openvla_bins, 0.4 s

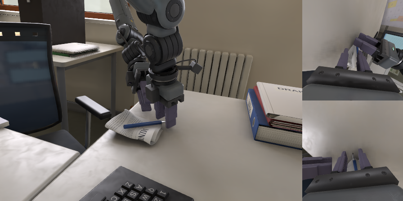R 39 48 617, 7 81 59, 54 46 -70, 36. L -10 9 660, 22 80 -55, 22 -59 -77, 28. Base. Camera 291, 7 -93 -36

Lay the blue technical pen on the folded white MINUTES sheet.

128 123 126 128 128 128 127 128 128 128 128 128 128 76 128 128 128
